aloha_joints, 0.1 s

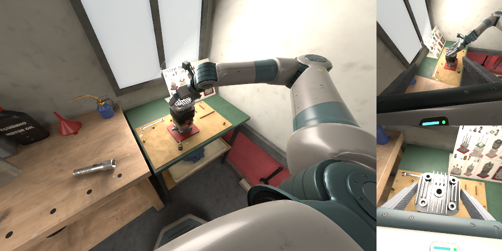R joints 94 55 -93 128 -126 72 70, 645 -230 252, 65 11 -76, 17 -99 0, 118. L joints 99 53 -32 114 -69 89 18, 488 202 650, 47 -71 -53, -84 -55 -1, 128. Torso joints 719. Base. Head -24 47. Camera 128 -33 644, 62 -28 -73, -41 -91 0
[1.735, 0.924, -0.556, 1.981, -1.205, 1.545, 0.319, 1.00, 1.647, 0.957, -1.618, 2.231, -2.193, 1.259, 1.219, 0.92, 0.719, 0.000, 0.000, 0.000, -0.427, 0.817]

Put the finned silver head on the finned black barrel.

[1.735, 0.925, -0.556, 1.982, -1.205, 1.545, 0.319, 1.00, 1.635, 0.959, -1.621, 2.236, -2.211, 1.255, 1.226, 0.78, 0.719, 0.000, 0.000, 0.000, -0.427, 0.816]
